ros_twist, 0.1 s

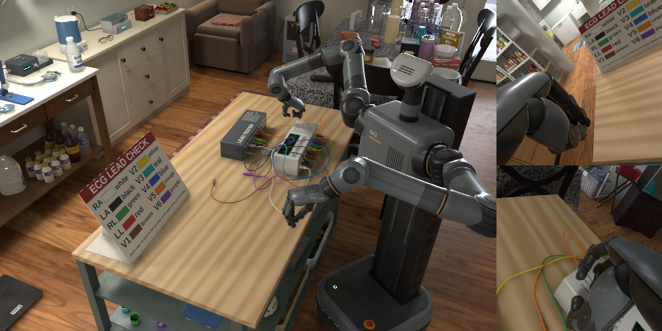R 93 -614 117, -3 -21 -98, -90 42 -6, 11, tips 17 27 108, 26 66 109, 6 44 75, -13 40 67. L 613 142 292, 17 -10 -98, -84 51 -20, 0, tips 15 -42 121, 24 -52 125, 6 -51 125, -13 -51 121. Base. Camera 1191 905 1129, -40 -72 -57, -87 49 0

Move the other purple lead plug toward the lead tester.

right_twist: {linear: {x: 0.003, y: 0.000, z: -0.001}, angular: {x: 0.00, y: 0.00, z: 0.00}}
right_gripper: {position: 0.011}
right_thumb: {thumb_x: 0.000, thumb_y: 0.000, thumb_z: 0.000}
right_index: {index_x: 0.000, index_y: 0.000, index_z: 0.000}
right_middle: {middle_x: 0.000, middle_y: 0.000, middle_z: 0.000}
right_ring: {ring_x: 0.000, ring_y: 0.000, ring_z: 0.000}
left_twist: {linear: {x: 0.000, y: 0.000, z: 0.000}, angular: {x: 0.00, y: 0.00, z: 0.00}}
left_gripper: {position: 0.000}
left_thumb: {thumb_x: 0.000, thumb_y: 0.000, thumb_z: 0.000}
left_index: {index_x: 0.000, index_y: 0.000, index_z: 0.000}
left_middle: {middle_x: 0.000, middle_y: 0.000, middle_z: 0.000}
left_ring: {ring_x: 0.000, ring_y: 0.000, ring_z: 0.000}
cmd_vel: {linear: {x: 0.000, y: 0.000}, angular: {z: 0.63}}
